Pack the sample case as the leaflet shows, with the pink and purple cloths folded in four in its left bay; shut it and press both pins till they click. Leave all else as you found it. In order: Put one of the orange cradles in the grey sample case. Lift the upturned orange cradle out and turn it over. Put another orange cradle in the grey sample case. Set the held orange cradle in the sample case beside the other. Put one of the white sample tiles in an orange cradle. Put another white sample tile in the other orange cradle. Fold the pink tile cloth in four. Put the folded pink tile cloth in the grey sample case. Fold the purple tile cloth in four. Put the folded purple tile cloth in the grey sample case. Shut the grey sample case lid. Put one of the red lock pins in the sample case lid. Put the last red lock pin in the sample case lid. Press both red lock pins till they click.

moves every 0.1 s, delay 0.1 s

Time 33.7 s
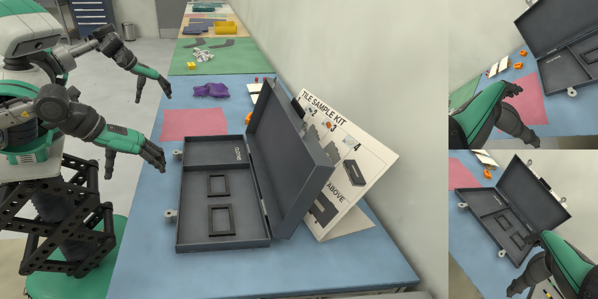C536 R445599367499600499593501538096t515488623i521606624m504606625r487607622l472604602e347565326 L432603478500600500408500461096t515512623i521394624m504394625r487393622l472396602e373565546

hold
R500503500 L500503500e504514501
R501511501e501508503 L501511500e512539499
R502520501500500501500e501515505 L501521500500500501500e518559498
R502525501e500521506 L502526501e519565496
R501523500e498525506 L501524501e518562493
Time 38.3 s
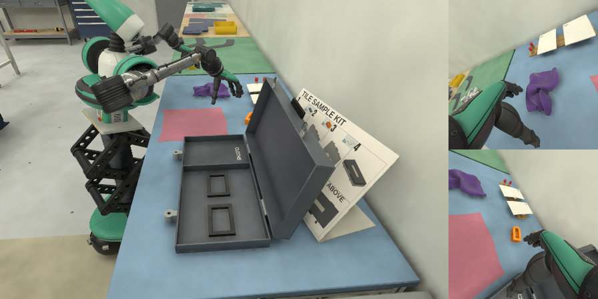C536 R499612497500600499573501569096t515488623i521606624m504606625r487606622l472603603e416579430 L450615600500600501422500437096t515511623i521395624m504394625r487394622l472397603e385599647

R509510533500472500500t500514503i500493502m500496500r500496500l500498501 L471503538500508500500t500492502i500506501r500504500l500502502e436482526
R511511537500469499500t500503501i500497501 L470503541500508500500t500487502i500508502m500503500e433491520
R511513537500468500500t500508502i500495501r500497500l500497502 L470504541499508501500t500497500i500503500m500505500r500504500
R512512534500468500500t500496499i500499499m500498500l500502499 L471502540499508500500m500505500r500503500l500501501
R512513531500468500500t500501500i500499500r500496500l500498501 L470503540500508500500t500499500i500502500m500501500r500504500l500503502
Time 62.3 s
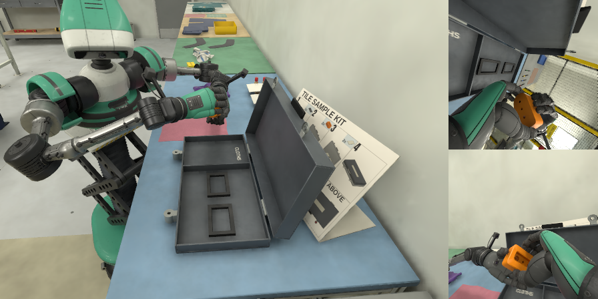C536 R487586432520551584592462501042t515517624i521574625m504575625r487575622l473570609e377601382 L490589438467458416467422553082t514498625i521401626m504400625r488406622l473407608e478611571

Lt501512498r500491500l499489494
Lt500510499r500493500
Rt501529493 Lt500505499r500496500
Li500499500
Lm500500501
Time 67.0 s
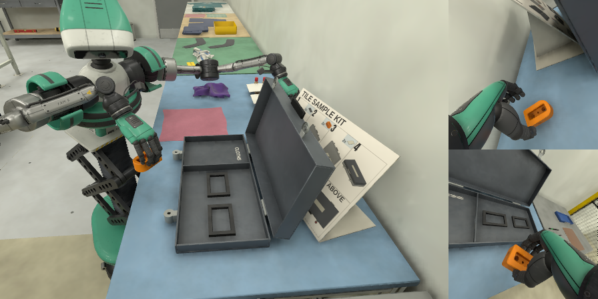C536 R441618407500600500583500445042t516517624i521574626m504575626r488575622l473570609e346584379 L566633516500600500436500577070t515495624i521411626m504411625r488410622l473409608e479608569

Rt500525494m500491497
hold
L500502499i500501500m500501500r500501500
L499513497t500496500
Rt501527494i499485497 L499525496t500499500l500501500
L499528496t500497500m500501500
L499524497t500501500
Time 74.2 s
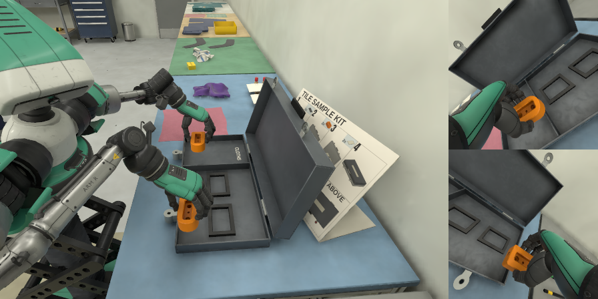C536 R477618356500600500600500501042t515517624i521574625m504574625r487575622l473570609e415584280 L477621436500600500400500499043t515483624i521426626m504426625r487426622l473430609e423611507

B505478518
B503486511
hold
hold
hold
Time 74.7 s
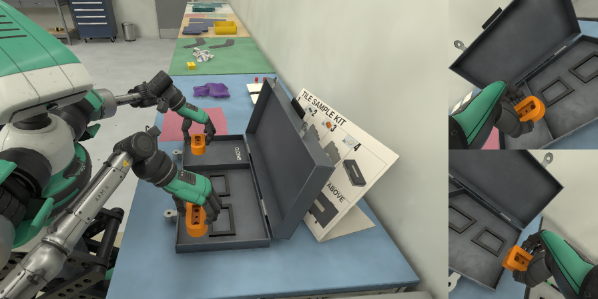C536 R482618352500600500600500507042t515517624i521574625m504574625r487575622l473570609e425584273 L477621432500600500400500493043t515483624i521426626m504426625r487426622l473430609e420611501

hold
hold
hold
hold
hold
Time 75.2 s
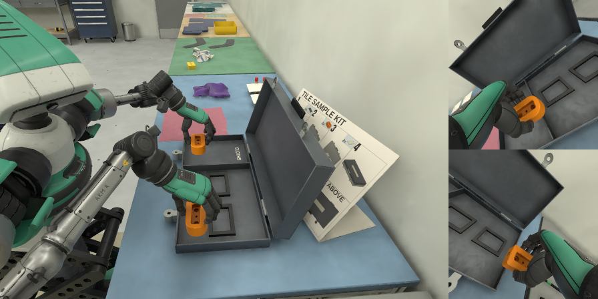C536 R482618353500600500600500507042t515517625i521574625m504574625r487575622l473570609e425584273 L477621433500600500400500493043t515483624i521426626m504426625r487426622l473430609e420611501

R506505500 L506506492
R514512499 L514512483499501499500
R520518499500499500500 L521518476498501499500
R521519499500499499500 L524522472498501499500
R517516500500499499500 L525523470498501499500
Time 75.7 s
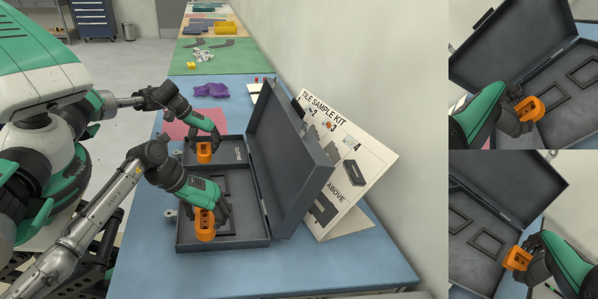C536 R488624353500600500600500508042t515517625i521574625m504574625r487575622l473570609e426586274 L483627425501600498400501494043t515483624i521426626m504426625r487426622l473430609e424613496

R512511500 L523521472498502499500
R506505500 L518517478
L513512485499501498500
L506505492
L501501497
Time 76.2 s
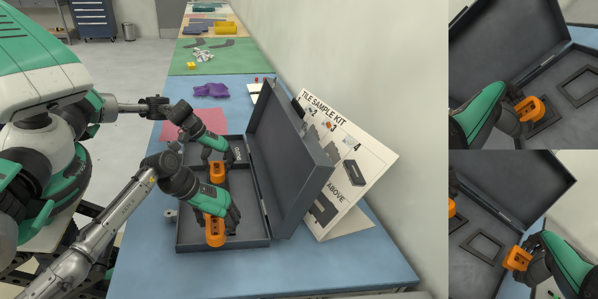C536 R493628353501600500600499508042t515517625i521574625m504574625r487575622l473570609e428588275 L494636414502600496400502496043t515483624i521426626m504426625r487426622l473430609e431619487

hold
hold
Lt500478495i499510498m501509497r501503499
hold
hold
L499499501t501476495i500511498
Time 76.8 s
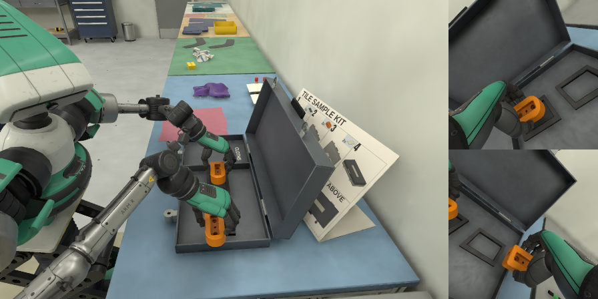C536 R493628353501600500600499508042t515517625i521574625m504574625r487575622l473570609e428588275 L494636413503600496400503496042t515484624i520426625m504426625r488426622l473430609e432619486

Lt501475494m500509497
Li500512498
hold
L500501500501500500500
L500508500505500501500
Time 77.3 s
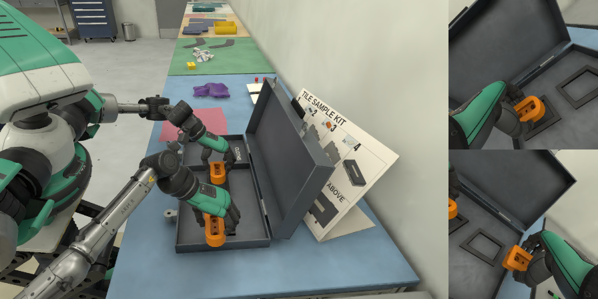C536 R493628353501600500600499508042t515517625i521574625m504574625r487575622l473570609e428588275 L494636414503600496400503496042t515483624i521426626m504426625r488426622l473430609e431619486

L500514499510500501500t500476495i500512498
L500515499509501501500
L500512499506501501500
L499510500t500477496i500511498
L499509500
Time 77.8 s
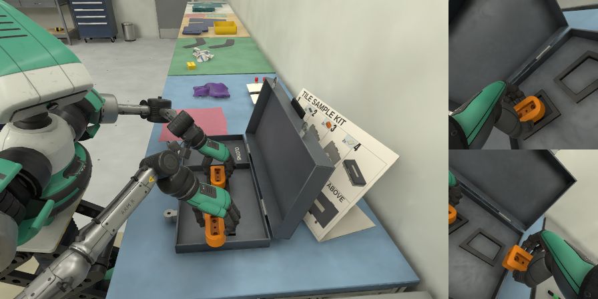C536 R493628353501600500600499508042t515517625i521574625m504574625r487575622l473570609e428588275 L494643414501600509400501497042t515483624i521426626m504426625r488426621l473430609e433619484

L499506499498500499500
L500503497496500499500t500478495i499510498r500502500e497500504
L500503499493500500500
L500504502491500500500t500479496m500508498
L499504504491500499500t500478495i500510498
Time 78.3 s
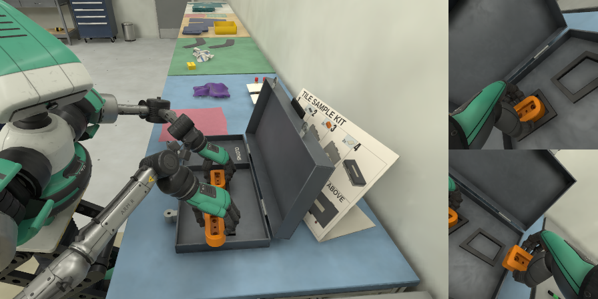C536 R493628353501600500600499508042t515517625i521574625m504574625r487575622l473570609e428587275 L494646413501600501400501497042t515483625i520426626m504426625r488426622l473430609e432621485

L499504504493500499500t500482497i500508499m500506498
L499503503t500494499i500503499m500502499r500501500
Lt499501500i499500500m501500500r500499500l500499500
Lt499502500i500499500m500499500r500498500l500498500
Lt499502500i500499500m500499500r500498500l500497500
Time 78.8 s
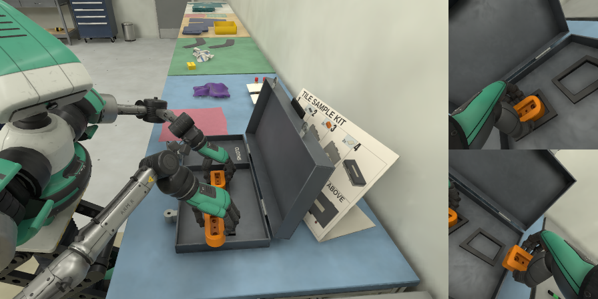C536 R493628353501600500600499508042t515517625i521574625m504574625r487575622l473570609e428588275 L494647414502600493400502497045t516485624i520424626m504425625r488425622l473429609e428623489

Lt499502500i500498500m500498500r500497500l500497500
Lt500505500i500494500m500495500r500494500l500493500
Lt500510500i500491500m500490501r500490500l500486500
Lt500510500i501493500
Lt500505500m500495500
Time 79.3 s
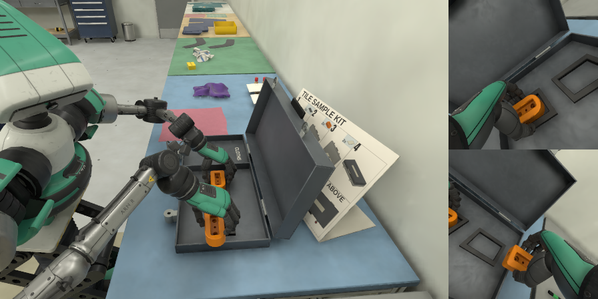C536 R493628353501600500600499508042t515517625i521574625m504574625r487575622l473570609e428588275 L493647414502600494400502497061t515492625i520416626m504417625r488416622l472417610e427623489

Lt500499500
Ll500498500
Rt502527493i500485496m501492498 L500497500
L500486500
R500500502 L499474502
R501502510t502529493i500484496m500491498 L496471507500505500500
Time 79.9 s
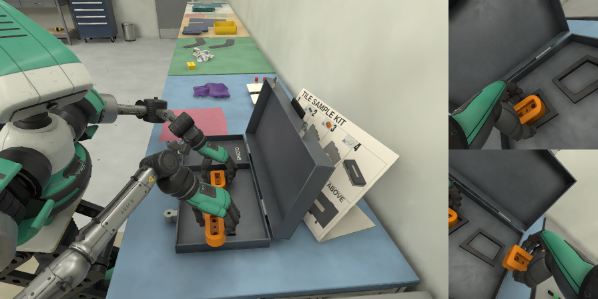C536 R493628353501600500600499508042t515517624i521574625m504574625r487575622l473570609e428588275 L494645414502600493400502497064t515493625i521414626m504414625r488414622l472411609e428622489

R502505521t502531492i500483496 L494476513500511500500
R503509532e523496521 L493482519501515500500
R504511538t501530492i499483496e526495526 L492486523501517500500
R505510539 L491487524501518500500
R504510537t501529493 L490488523501519500500
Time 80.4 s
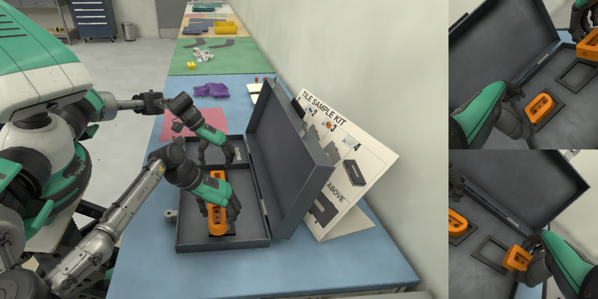C536 R494632365501600499600499508042t516517624i522574625m504574626r487575622l473570609e437586283 L491633422501600494401502517064t515493625i521414626m504414625r488413622l472411609e423617496

R503508528 L490488523502519500500
R502505519 L490488523502518500500
R501502510t501528493i500484496 L490487523501518500500
L491487523501518500500
Rt501527494i500485497m500492498 L491488523501518500500
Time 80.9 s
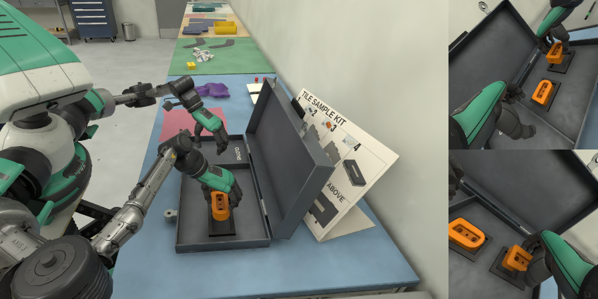C536 R496635378501600499600499508042t515517624i521574625m504574626r487574622l473570609e445587294 L485627434500600497413502549064t515493625i521414626m504414625r488413622l472411609e412612505

L491488523501518500500
L490488523501518500500
Rt500526494 L491488523502518500500
L492489520502516500500
L493491516501513500500
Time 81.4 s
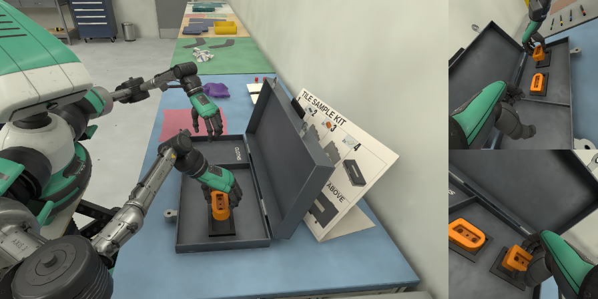C536 R496635378501600500600499508042t515517624i522574625m504574626r487574622l473570609e445587294 L480621446500600499434501575064t515493625i521414626m504414625r488413622l472411609e405609510

L496495509500508500500
hold
L500500500
hold
R500501499501500500500
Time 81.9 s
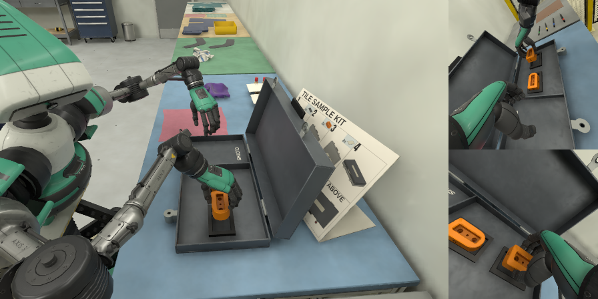C536 R496635378501600500600499508042t515517624i522574625m504574626r487575622l473570609e445587294 L478618451500600499444501583064t515493625i521414626m504414625r488413622l472411609e404608510

R501508497507499501500
R501515494512499501500
R501516493512499501500
R500514496508499501500
R500511499504500500500e496505494
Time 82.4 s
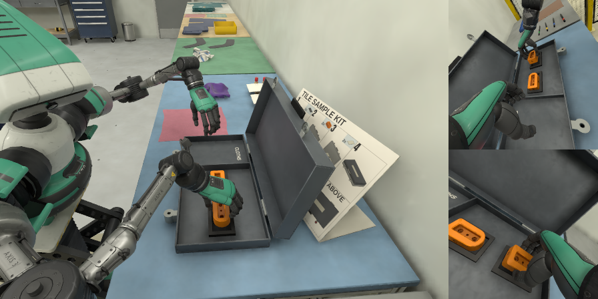C536 R497641376499599514600499509042t515517624i522574625m504574626r487575622l473570609e442592288 L478618450500600500444500583064t515493625i521414626m504414625r488413622l472411609e404608510

R499510500e498501498 Le500496501
R500506498499500500500
R500503497496500500500
R500504499493500500500
R500505502491500499500
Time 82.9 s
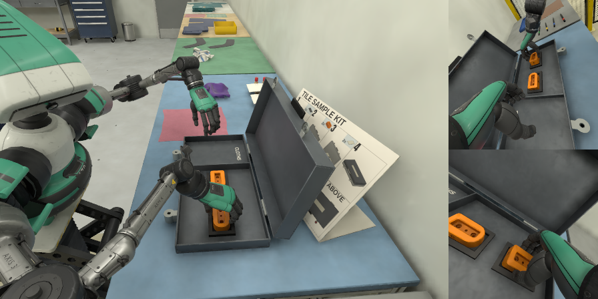C536 R497645376500599512600499510042t515517624i522574625m504574625r487574622l473570609e441593287 L478618450500600500444500583064t515493625i521414626m504414625r488413622l472411609e403608511

R500506503491500499500
R500506503493500499500t500520496i499489497m501494498r501498500
Rt500507499i500496499m500498499r500499500
R499502500499500500500t500499500i500501500m500501500r500501500l500501500
Rt500499500i500501500m500501500r500501500l500502500
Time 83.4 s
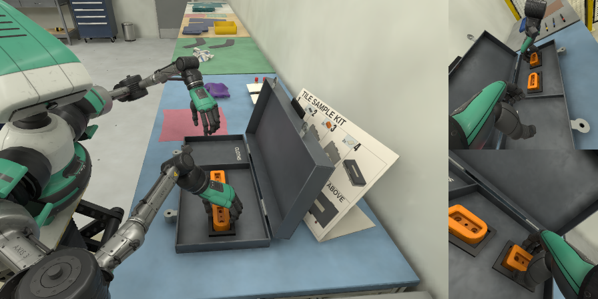C536 R497647377501600501600499510043t516516624i521574625m504575625r487575622l473570609e445592292 L478618451500600500444500583064t515493625i521414626m504414625r488413622l472411609e403608511

Rt500498500i500502500m500502500r500502500l500503500
Rt500498500i500502500m500502500r500503500l500503500
Rt500495500i500505500m500505500r500506500l500507500 L499499500
Rt499492500i500510500m500510500r500510500l500516500
Rt499494500i500508500m500508500
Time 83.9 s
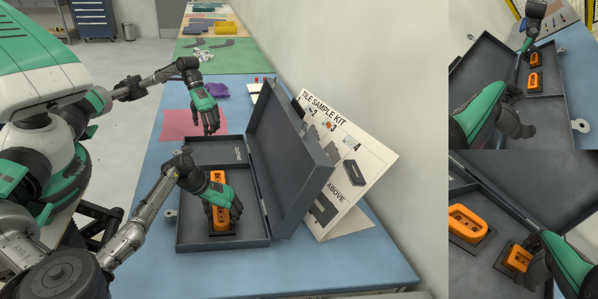C536 R497648377501600501600499510053t516511624i521580625m504580625r487580622l472576609e445592292 L478618451500600500444500583064t515493625i521414626m504414625r488413622l472411609e403608511

hold
R500500500l500502500
hold
Rt500501500
hold
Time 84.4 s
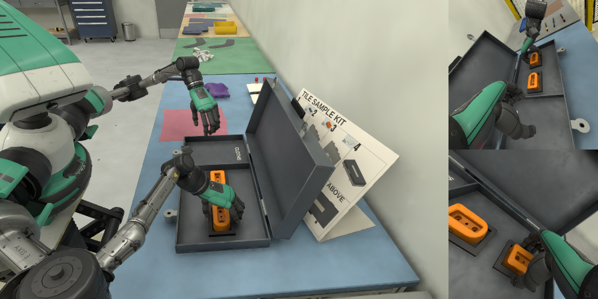C536 R497648377501600501600499510065t515506624i522586625m504586625r487587622l472589609e445592292 L478618451500600499444500583064t515493625i521414626m504414625r488413622l472411609e403608511

R500497500
R500486500
R499474498500499500500
R497471493500494500500
R496475487500489500500
R495481481500485500500e480493477
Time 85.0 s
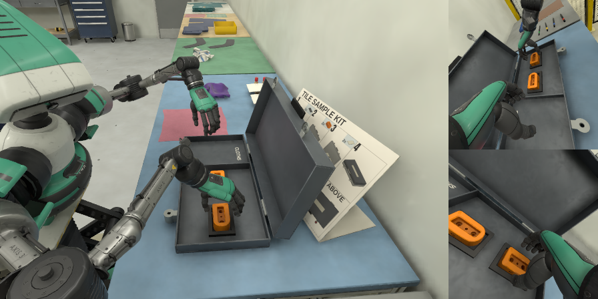C536 R496639375501600501599499513064t515507624i522586625m504586625r487587622l472589609e443589290 L478618451500600499444500583064t515493625i521414626m504414625r488413622l472411609e403607511

R494485478499482500500e477495475
R493487477499481500500e476502475
R493487477500482500500e476504477
R493487477500482500500e476504479
R494487477500481500500e477502482
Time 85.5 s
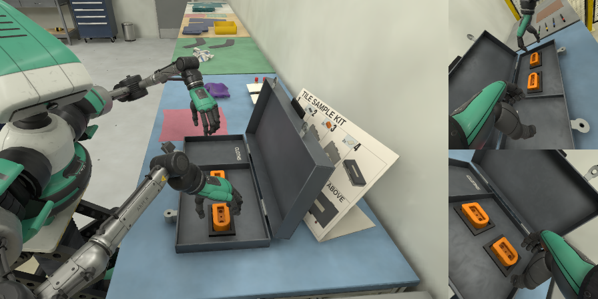C536 R493631364500600500590499543064t515507624i521586625m504586625r487587622l472589609e432589278 L478618451500600499444500583064t515493625i521414626m504414625r488413622l472411609e403608511

R494487477500481500500
R494487477500482500500
R494487477499482500500
R494488477499481500500
R493488477500481501500
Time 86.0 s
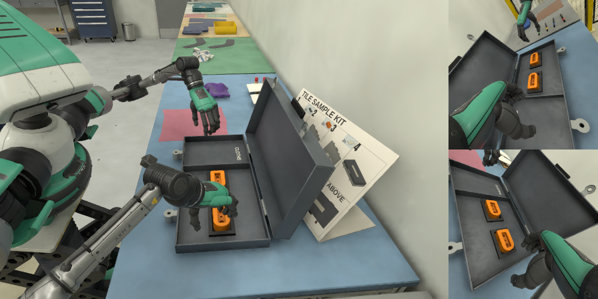C536 R490624352501600500571499571064t515507624i521586625m504586625r487587622l472589609e421590270 L478618451500600499444500583064t515493625i521414626m504414625r488413622l472411609e403608511

R493488478500482501500
R494489480500484500500
R496491484500487500500
R498494491500492500500
R499498497
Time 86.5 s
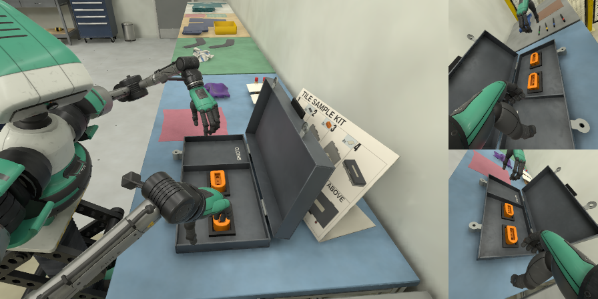C536 R487619342500600501548499588064t515507624i521586625m504586625r487587622l472589609e415591267 L478618451500600499444500583064t515493625i521414626m504414625r488413622l472411609e403608511

hold
hold
Lt500501500i500497499
Lt500511500i500486497m500492499r500497500l500499500
Lt500527495i500471491m500480496r500487498l499493497
Lt500536486i500464485m500470491r500473493l498479489
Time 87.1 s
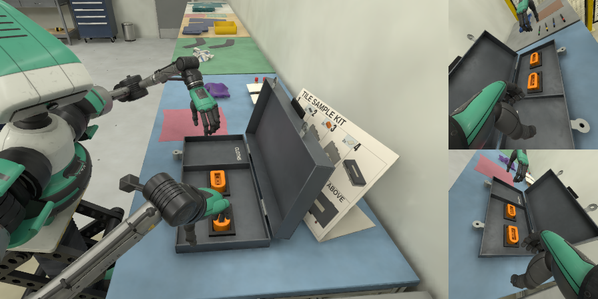C536 R486618341500600501544499590064t515507624i521586625m504586625r487587622l472589609e415591267 L478618451500600500444500583071t515496625i521409625m504412625r488413622l472411609e403608511

Lt501530483m500465484r500464486l498472482
Lt499517488i500485490l498473479
Lt500506494
Lt500502497i500497497r500493494
hold
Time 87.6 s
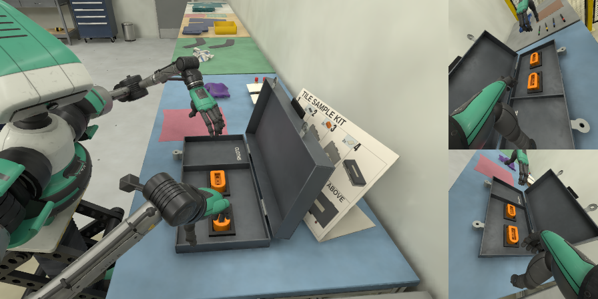C536 R486618341500600501544499590064t515507624i521586625m504586625r487587622l472589609e415591267 L478618451500600499444500583096t515535608i521372608m504370609r488374608l471380590e403608511

Rt500499500i500503500m500501500 Ll499497496
Rt500488500i500514497m500508499r500503499l500501500
Rt500473495i499527492m500519496r500515497l500505498 Ll499497496
Rt500464486i499535486m500530491r500530491l498521489 Ll499497496
Rt500471485i500529485m500534485r501533488l498530481
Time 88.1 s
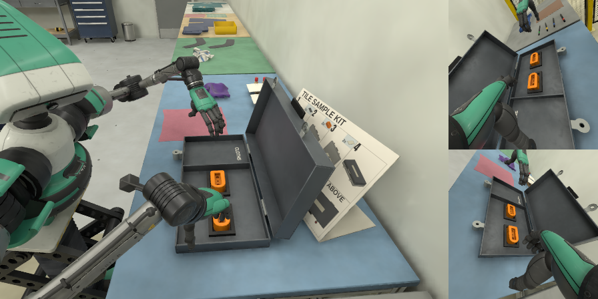C536 R486618341500600501544499590088t515494624i521601622m504595624r487592621l472589609e415591267 L478618451500600499444500583096t516536606i521371607m504370608r488369604l470379588e403608511

Rt500483486r500528486l498528479 Ll499497496
Rt500493493m500513492r500515491
Rr500507495 Ll499497496
Rt500499499l499504496 Ll499497496
Rl499504496 B500501500
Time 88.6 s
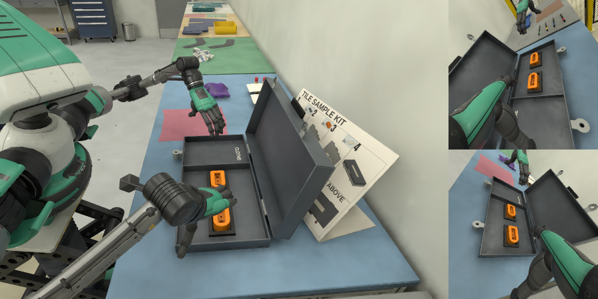C536 R486618341500600501544499590096t515464607i521629607m504629609r487630606l471620589e415591267 L478618451500600499444500583096t516536606i521370607m504370608r488369604l470378587e403608511

Rl499504495 Ll499497496 B500505500
B500511500
B500518500
L500500503500500500500 B500524500
B500530500
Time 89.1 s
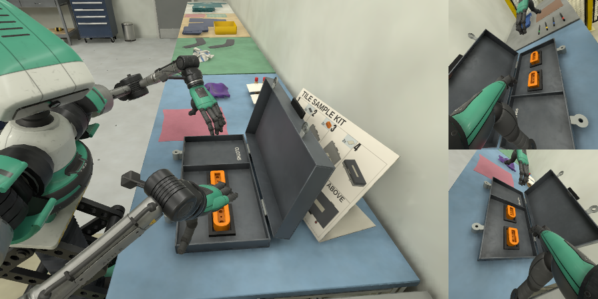C536 R486618344500600501544499590096t515464606i521630607m503630609r487631605l469625583e415591271 L478618454500600500444500583096t516536606i521370607m504370608r488369604l470377586e403608515

B500535501
B500541501
B499546500
B499550500
B500554500
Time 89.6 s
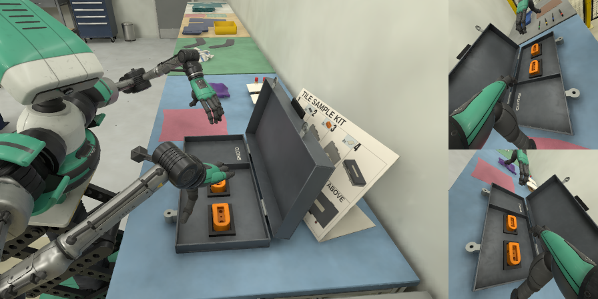C536 R485618364500600501544499590096t515464606i521630607m503630609r487631605l469625583e414591291 L477618474500600500444500583096t516536606i521370607m504370608r488369604l470377586e401608535

B500558500
B500561500
B499564501
B499566501
B500567501
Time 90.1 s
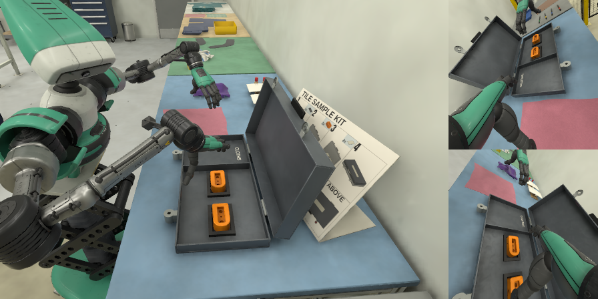C536 R483618392500600501544499590096t515464606i521630607m503630609r487631605l469625583e411591322 L474618502500600500444500583096t516536606i521370607m504370608r488369604l470377586e399608566

B500568500
B500569500
B499569501
B499568501
B499566500
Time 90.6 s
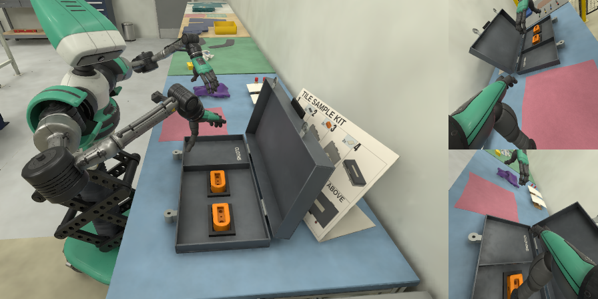C536 R480618432500600501543499590096t515464606i521630607m503630609r487631605l469625583e409591358 L471618542500600500444500583096t516536606i521370607m504370608r488369604l470377586e396608602

B500564500
B500562501
L500500499 B500559501
B500555500
B500551500
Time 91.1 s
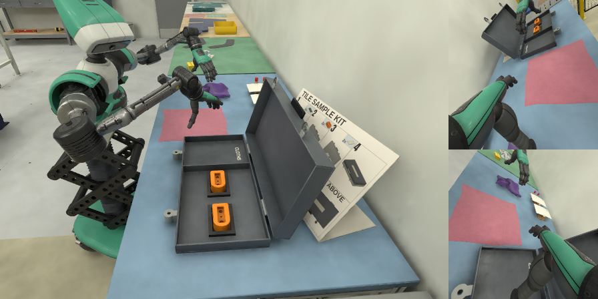C536 R477618466500600500543500590096t515464606i521630607m503630609r487631605l469625583e406591392 L468618576500600500443500582096t516536606i521370607m504370608r488369604l470377586e393608635

B499547500
B499542501
B500536501
B500531500
B500525500
